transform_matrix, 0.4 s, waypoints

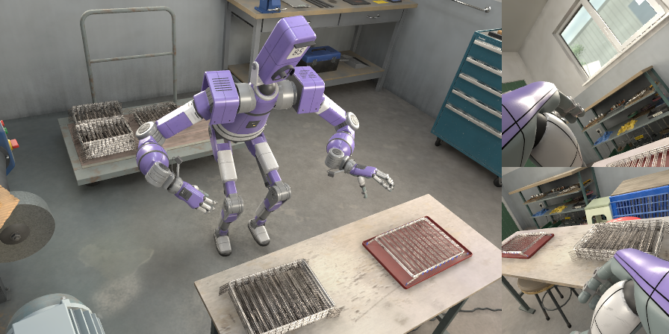R 392 -293 726, -28 71 -65, 94 32 -6, 36, tips 15 21 124, 21 72 126, 4 72 125, -12 73 122. L 520 375 737, 60 42 -68, -55 -41 -73, 96, tips 15 12 123, 21 -106 124, 4 -106 125, -13 -107 122. Base. Camera 1457 -616 1738, -73 32 -60, 34 94 10
right matrix: -0.168 0.945 -0.281 0.392 0.629 0.323 0.707 -0.293 0.759 -0.058 -0.649 0.726; gripper: 0.036; thumb: 0.015 0.021 0.124; index: 0.021 0.072 0.126; middle: 0.004 0.072 0.125; ring: -0.012 0.073 0.122
left matrix: 0.584 -0.546 0.601 0.520 -0.811 -0.407 0.420 0.375 0.016 -0.732 -0.681 0.737; gripper: 0.096; thumb: 0.015 0.012 0.123; index: 0.021 -0.106 0.124; middle: 0.004 -0.106 0.125; ring: -0.013 -0.107 0.122
base: 0.000 0.000 0.000

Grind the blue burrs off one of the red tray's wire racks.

right matrix: -0.166 0.945 -0.282 0.394 0.630 0.322 0.706 -0.293 0.758 -0.060 -0.649 0.725; thumb: 0.014 0.021 0.124
left matrix: 0.585 -0.548 0.598 0.522 -0.811 -0.408 0.419 0.375 0.015 -0.730 -0.683 0.735
base: 0.070 0.035 0.116
